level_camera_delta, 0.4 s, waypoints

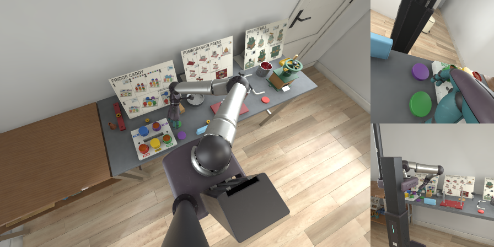R -56 847 421, 0 100 0, -11 0 -99, 88, tips 15 -5 124, 24 99 125, 6 98 125, -10 40 66, -22 39 60. Base. Camera 903, 0 90 43, 100 0 0

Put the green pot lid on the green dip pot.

R499500499499501500501t500499500i500500500r500500500l500500499 B500499500
